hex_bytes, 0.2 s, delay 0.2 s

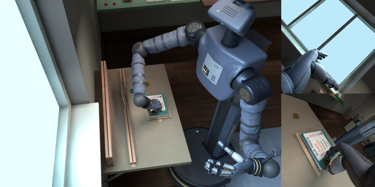R 55 1264 955, 1 100 -1, 81 0 58, 20, tips 15 30 124, 24 64 125, 6 66 125, -10 40 65, -21 40 59. L 262 869 462, -81 -13 58, 54 26 80, 96, tips 15 12 123, 21 -106 124, 4 -106 125, -13 -107 122, -28 -104 102. Camera 1313, -1 75 66, 100 2 0

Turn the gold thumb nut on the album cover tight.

80080080080D7FED3AF598038277F28007E37FA8017E87F18008007EF7FC8017EC800800800800800800000800800800800800800800800800800800800800800800
